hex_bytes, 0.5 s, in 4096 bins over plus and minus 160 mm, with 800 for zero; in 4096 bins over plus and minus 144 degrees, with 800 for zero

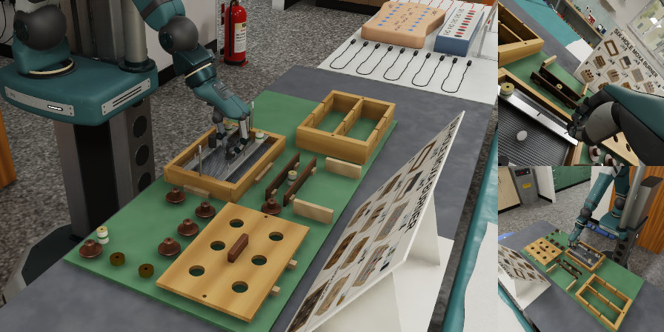R -20 559 973, 0 100 0, 84 0 -55, 10, tips 15 33 124, 24 57 126, 7 58 125. Base. Camera 664, 2 53 85, 100 -3 0

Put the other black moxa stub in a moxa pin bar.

AB979D8398018047ABFFF8038117F57FA7F4802800800800800800800
